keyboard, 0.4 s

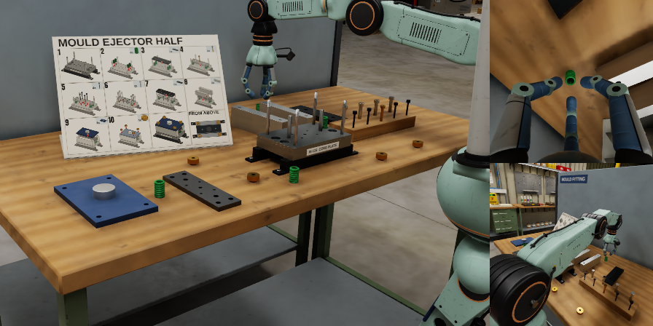R 64 412 1719, 1 100 -1, -34 -1 -94, 34, tips 0 -25 146, 21 13 147, -22 13 147. Base. Camera 1380, 1 35 94, 100 -4 0

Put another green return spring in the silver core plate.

> a1 f25 w2
